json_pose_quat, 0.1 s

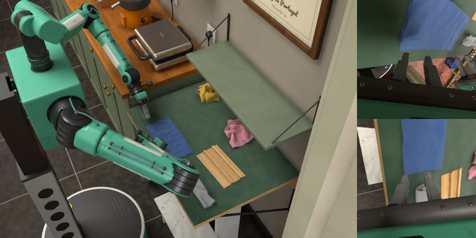R 420 -161 67, 56 20 -81, 80 15 58, 29. L 440 101 68, 2 -64 -77, 17 -75 64, 28. Base. Camera 25 -1251 1504, 28 63 -72, 89 -45 -5
{"right": {"position": [0.420, -0.161, 0.067], "rotation": [0.163, 0.595, 0.742, 0.264], "gripper": 0.029}, "left": {"position": [0.440, 0.101, 0.068], "rotation": [0.342, 0.936, 0.083, -0.018], "gripper": 0.028}, "base": [0.000, 0.000, 0.000]}

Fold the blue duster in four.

{"right": {"position": [0.429, -0.160, 0.072], "rotation": [0.126, 0.556, 0.789, 0.229], "gripper": 0.032}, "left": {"position": [0.437, 0.101, 0.073], "rotation": [0.308, 0.948, 0.084, -0.002], "gripper": 0.031}}
